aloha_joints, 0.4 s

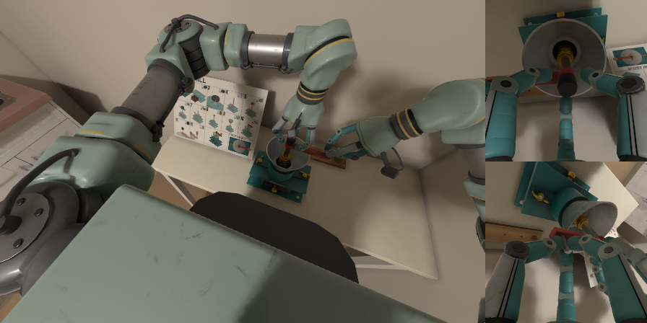R joints 60 40 -43 117 -125 114 121, 439 -111 255, 0 53 -85, 0 85 53, 5, tips 0 -12 145, 9 6 146, -8 5 146. L joints 94 15 -84 104 -125 118 164, 438 3 259, 1 0 -100, -39 92 0, 42, tips 0 29 147, 25 -14 147, -25 -15 146. Torso joints 477. Base. Camera 91 24 638, 49 20 -85, 37 -93 0
[1.636, 0.256, -1.473, 1.821, -2.183, 2.054, 2.855, 0.29, 0.000, 0.029, 0.147, 0.025, -0.014, 0.147, -0.025, -0.015, 0.146, 1.043, 0.701, -0.758, 2.048, -2.184, 1.983, 2.119, 0.04, 0.000, -0.012, 0.145, 0.009, 0.006, 0.146, -0.008, 0.005, 0.146, 0.477, 0.000, 0.000, 0.000]

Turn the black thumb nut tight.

[1.638, 0.256, -1.476, 1.812, -2.174, 2.051, 2.834, 0.18, 0.000, 0.018, 0.147, 0.016, -0.009, 0.147, -0.016, -0.010, 0.146, 1.041, 0.702, -0.755, 2.049, -2.182, 1.981, 2.119, 0.03, 0.000, -0.003, 0.141, -0.013, -0.002, 0.132, 0.012, -0.005, 0.131, 0.477, 0.000, 0.000, 0.000]
